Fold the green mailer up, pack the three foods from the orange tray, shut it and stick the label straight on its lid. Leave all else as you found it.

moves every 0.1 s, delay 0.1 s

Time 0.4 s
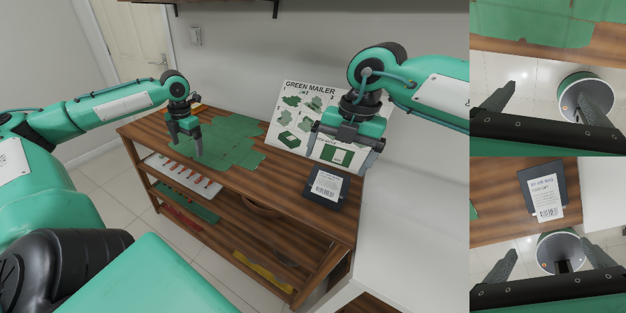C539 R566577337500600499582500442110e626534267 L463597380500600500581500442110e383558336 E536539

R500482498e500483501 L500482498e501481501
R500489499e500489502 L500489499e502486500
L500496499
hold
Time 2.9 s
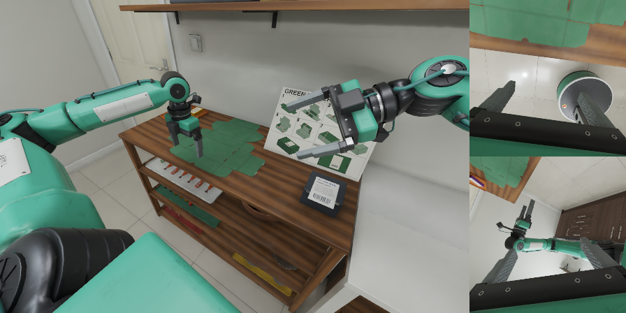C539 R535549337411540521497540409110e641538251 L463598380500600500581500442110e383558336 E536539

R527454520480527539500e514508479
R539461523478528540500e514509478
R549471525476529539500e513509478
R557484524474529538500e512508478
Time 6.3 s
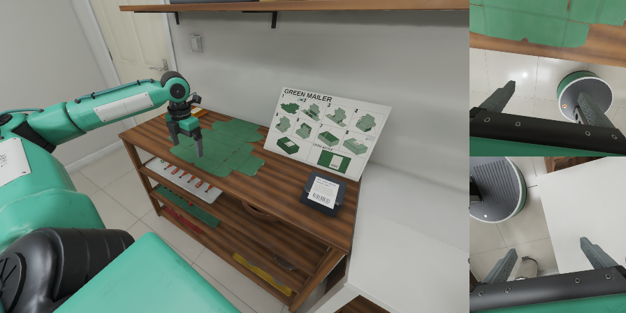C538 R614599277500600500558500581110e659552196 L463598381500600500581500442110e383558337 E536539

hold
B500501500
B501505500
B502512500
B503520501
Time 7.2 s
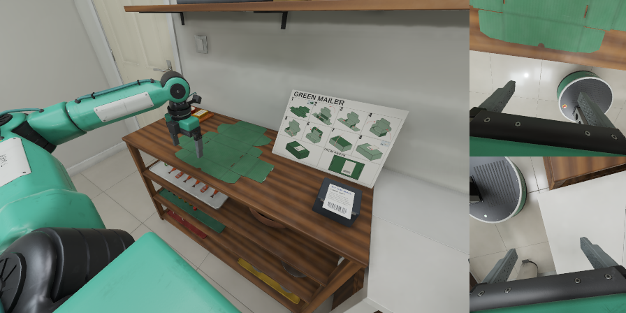C538 R614599277500600500558500581110e661552194 L463597381500600500581500442110e384558336 E536539

B509553501
B509558502
B510561503
B511566503
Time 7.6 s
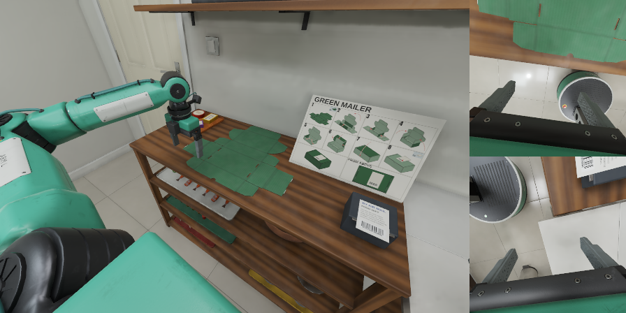C538 R614599277500600500558500581110e659552196 L463598381500600500581500442110e383558337 E536539

B512570502
B512571502
B512572503
B511572503
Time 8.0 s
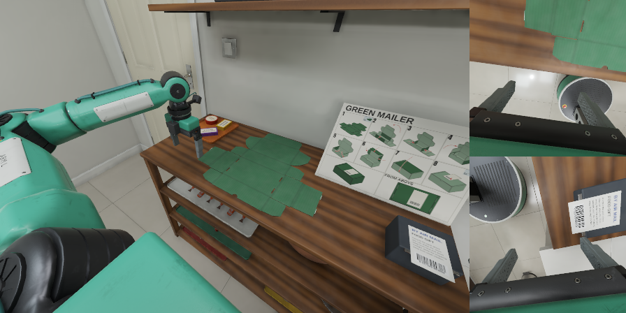C538 R614599277500600500558500581110e662552193 L463598381500600500581500442110e386558334 E536539

B511570503
B511570503
B511567503
B511564502
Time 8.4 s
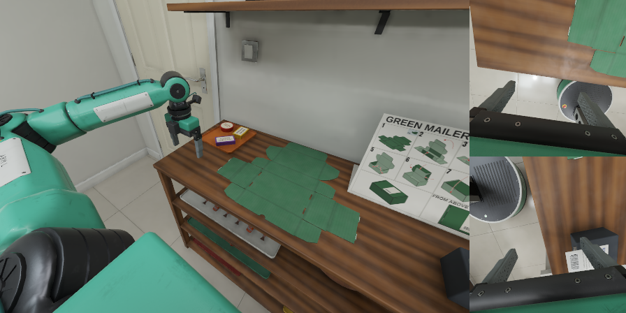C539 R614599277500600500558500581110e660552195 L463598381500600500581500442110e383558336 E536539

B511561502
B509556502
B508550502
B507544502
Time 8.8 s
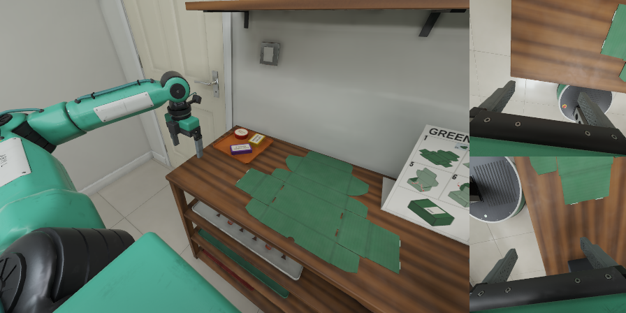C539 R614599277500600500558500581110e660552195 L463598381500600499581500442110e383558336 E536539

B506536502
B505530501
B504523501
B503515501
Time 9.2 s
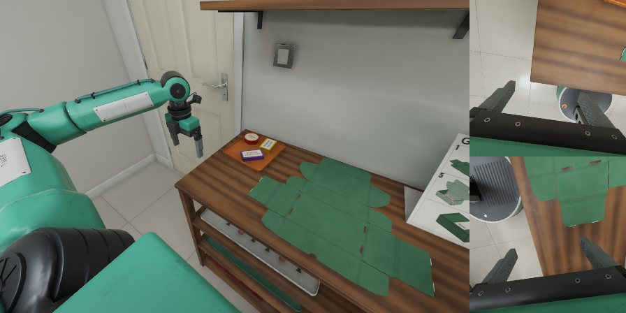C539 R614599277500600500558500581110e660552195 L463598380500600500581500442110e383558336 E536539

B501507500
hold
hold
hold
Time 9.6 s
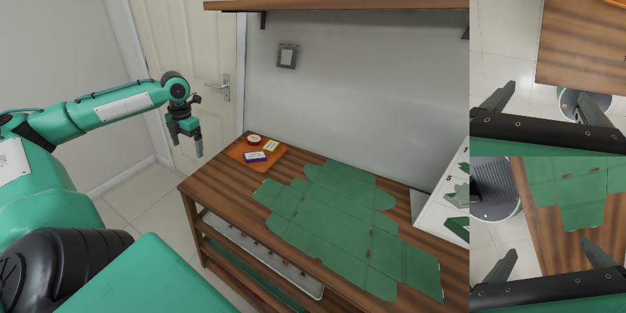C538 R614599277500600500558500581110e659552196 L463597381500600500581500442110e383558337 E536539

hold
hold
hold
hold
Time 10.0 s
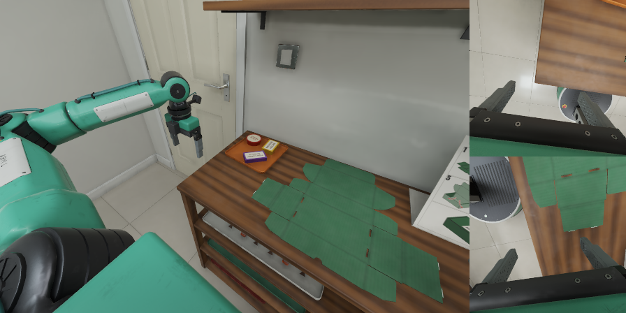C538 R614599277500600500558500581110e659552196 L463598381500600500581500442110e383558337 E536539

E496501
E477504
E445508
E411513
E388517
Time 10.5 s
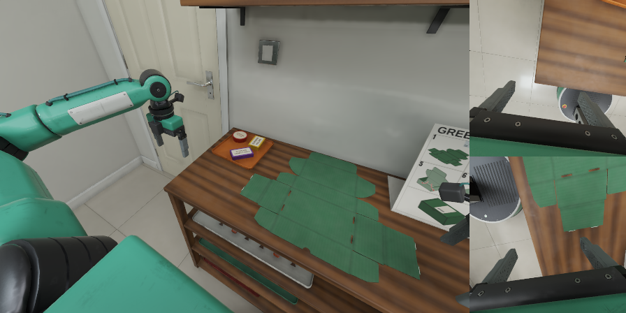C540 R604598296500600500542500591110e663551224 L437597371500600500590500457110e366558313 E525540

E381518
E393516
E423512
hold
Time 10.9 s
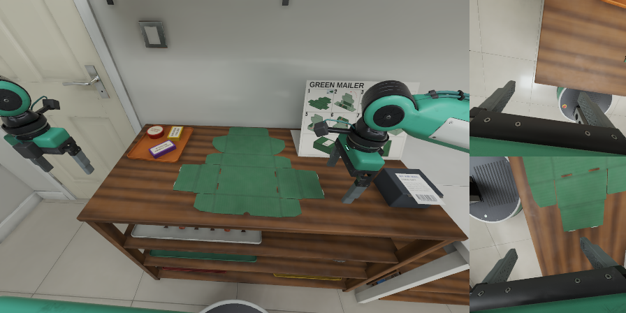C544 R565597333500600500498500600110e650550295 L382596326500600500600500502110e344557242 E499544

hold
hold
hold
hold
hold
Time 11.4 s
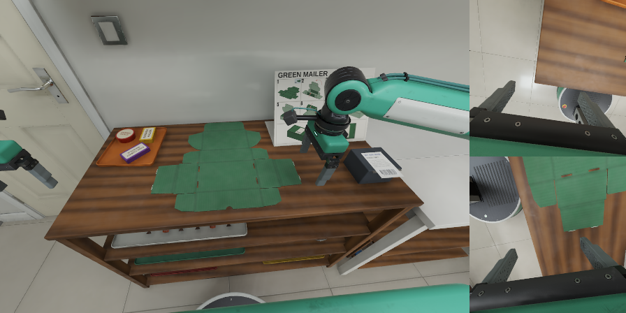C545 R558597337500600500491500600110e646550304 L376596318500600500600500509110e344556232 E495545

hold
R486508512 L517506513500500500487
R470517526 L533513526500500500474
R463522533 L540517533
R464522532 L540516533500500500487
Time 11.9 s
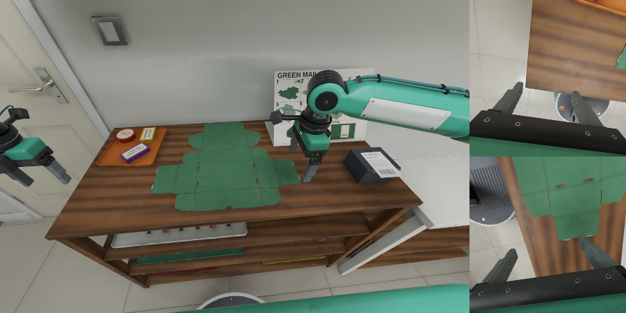C545 R548603345500600499491501600110e636551315 L387600327500600499600500508084e345551244 E495545

R464520530 L540514531e512481547
R465519530e464506528 L540514530501500499487
R465519531e462505526 L540514531
R464521532 L540515532501500500487
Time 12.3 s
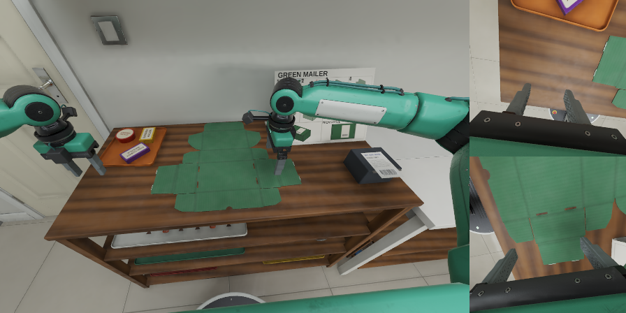C545 R532612359500600499491501600110e620554327 L404607341500600499600500508058e351544264 E495545

R464521531 L540516533
R464520531 L539515532501500500487
R464520531 L540515531e529497547
R465521530 L540515531500500499487e531499545
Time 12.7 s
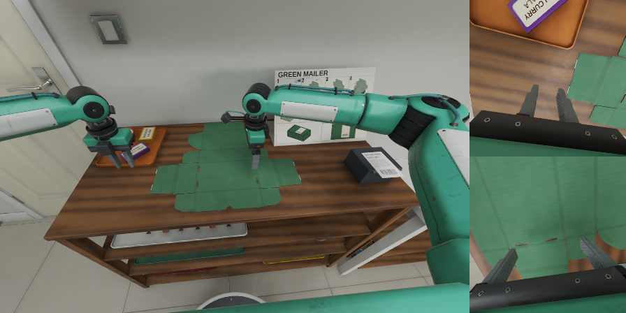C545 R516621372500600499491501600110e603559335 L420614355500600500600500508032e362542285 E495545

R470527526 L539514531e533502543
R476532522501499500500 L540515532501500500489
R487526513 L540515532
R497517504 L538516530501500500494
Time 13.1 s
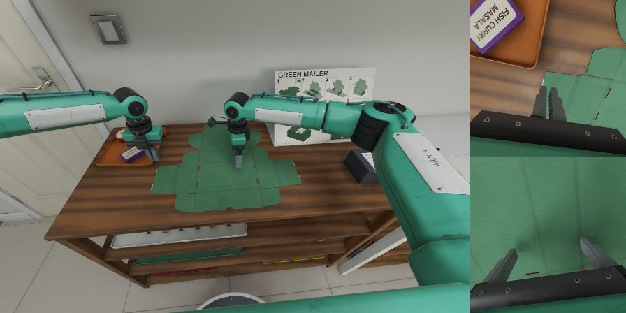C545 R506633380501600499490501600110e589566339 L437621369500600499600500508006e377544302 E495545

R501507499 L533524524
R501504498 L526532517e529517525
L514529509
L506518503
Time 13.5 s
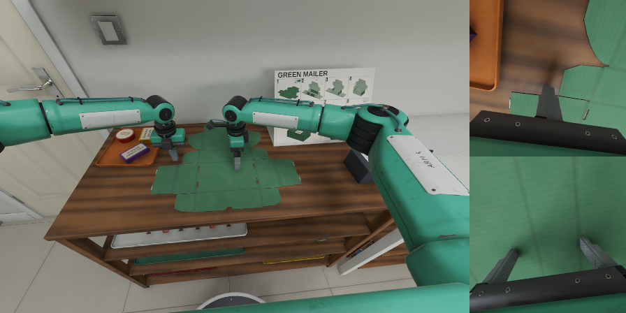C545 R506634381500600500490500600110e589566339 L448633377500600500600500508000e387550312 E495545

L501508500
hold
hold
R500505499 L506502500
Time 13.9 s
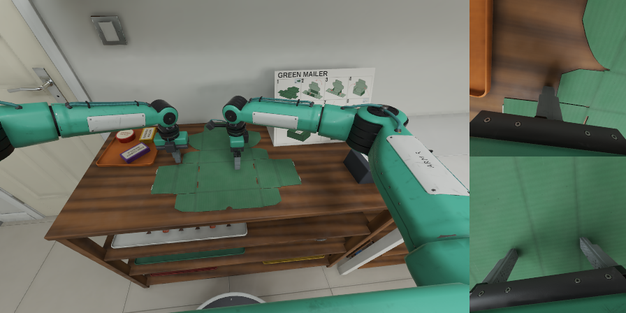C545 R506634381500600500490500600110e589567339 L448634378500600500600500508000e388550313 E495545

R500507499 L511501501
L511501501
L505500501
L505497500
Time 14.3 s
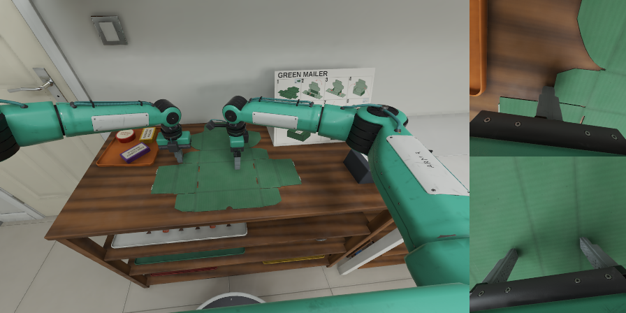C545 R506634381501600500490500600110e589567340 L450634378499600500600501509000e390551314 E495545

R500507499 L505493500500500498500
L506489500501500492500
L507487500502500486500
L507486500502500482500e480509487
